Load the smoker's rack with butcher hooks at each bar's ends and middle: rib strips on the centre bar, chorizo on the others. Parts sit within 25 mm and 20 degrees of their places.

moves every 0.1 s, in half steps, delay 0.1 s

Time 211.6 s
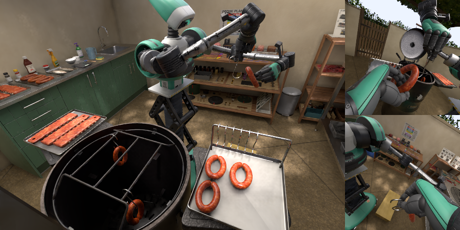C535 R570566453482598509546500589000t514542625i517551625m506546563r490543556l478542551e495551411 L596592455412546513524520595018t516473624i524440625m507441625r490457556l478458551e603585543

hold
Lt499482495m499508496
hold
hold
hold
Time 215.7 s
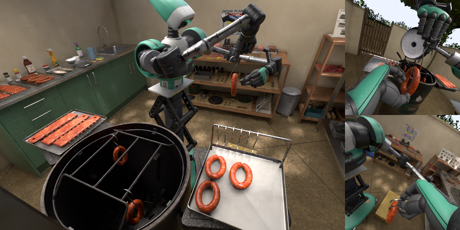C535 R571566453482598510546500589000t513543624i517551625m506546563r490543556l478542551e496552411 L586597458411546508518520596034t515478625i524429625m507428626r490460565l478461559e603591554

R485498490500512500500 L554472550513470470500
R472500479500522500500e454500480 L557472562516462460500t500499500
R460500467500530500500e430500475 L561468566520456454500e500436604
R445500453503542501500e405504472 L561468566520454451500e492432599
R436500445503554501500 L560468565519454452500
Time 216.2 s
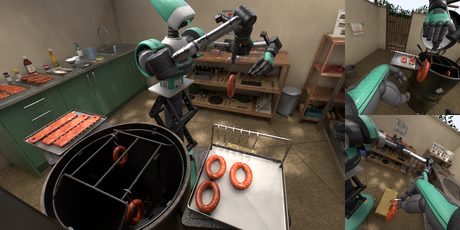C535 R565567448484598513562500579000t513543624i517551625m506546563r490543556l478542551e486552407 L603591471431572490491504599031t515476625i524430625m507430626r490460566l478461560e605580574

R426502436503562501500 L560474565520452454500
R423502434503568501500 L564476567521452456500
R422502432503570501500 L568480569522450458500
R423502434503570501500 L570484573523448459500
R424502436503570501500 L573492578523446464500
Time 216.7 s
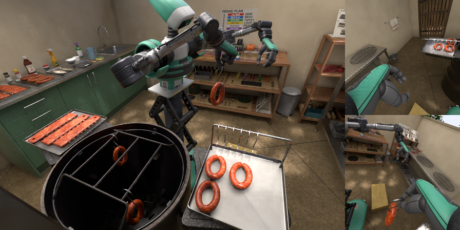C535 R546568431494597522595499531000t513543624i517551625m506546563r490543556l478542551e453556403 L622586489472595484449499586031t515476625i524430625m507430626r490460566l478461560e600568593

R423504434501570502500 L575498582520444467500
R422504432501570502500 L577506582521442472500
R421504430503570501500 L578512584521440476500
R421502428503570501500 L577518585519438480500
R421502423503570501500 L577522585516438484500
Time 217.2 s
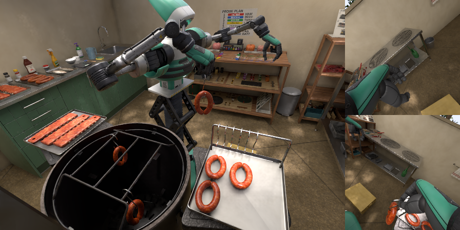C535 R526569414509597523594499467000t513543624i517551625m506546563r490543556l478542551e425562413 L643586511504600495413506549031t515476625i524430625m507430626r490460566l478461560e595566602

R420502421500570500500 L577528585514438488500
R422500420502572499500e455522538 L577532585513438490500
R425500421502570499500e469522530 L570532577512442493500e507500492
R428500419502570499500 L559528566510452494500
R430498418502570499500 L543518547507464496500
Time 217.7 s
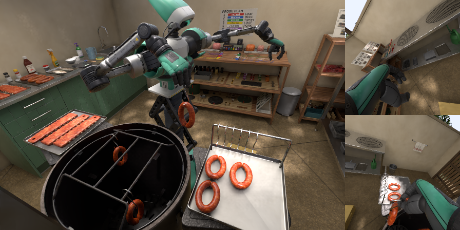C535 R506570393523596514556499417000t513543624i517551625m506546563r490543556l478542551e411569425 L662593532513599509401513499031t515476625i524430625m507430626r490460566l478461560e594567603

R429502421502572499500 L527518531505478497500
R425500426502572499500 L513510515503488498500
R420500429502570499500
R409502439501570497500e487504514
R399506450501570497500e484508521
